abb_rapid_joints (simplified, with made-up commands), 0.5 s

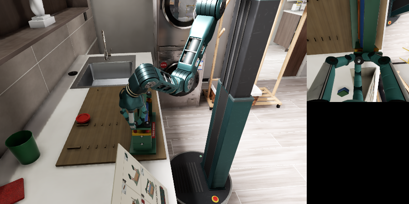R joints -49 32 93 -43 -111 -118, 434 298 176, 1 0 -100, -83 56 0, 18, tips 0 -16 152, 18 10 152, -14 8 151. Torso joints 835. Base. Camera 377 884 672, -4 -83 -56, -100 5 -2
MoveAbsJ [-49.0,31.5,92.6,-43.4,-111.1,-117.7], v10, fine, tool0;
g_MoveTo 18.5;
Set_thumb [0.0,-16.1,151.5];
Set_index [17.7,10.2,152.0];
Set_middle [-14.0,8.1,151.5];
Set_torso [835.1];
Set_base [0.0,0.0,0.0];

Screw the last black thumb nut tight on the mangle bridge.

MoveAbsJ [-49.1,31.5,92.8,-43.6,-111.9,-117.5], v10, fine, tool0;
g_MoveTo 21.8;
Set_thumb [0.0,-18.6,152.0];
Set_index [18.5,10.4,152.7];
Set_middle [-15.0,8.1,151.5];
Set_base [0.1,0.0,0.0];
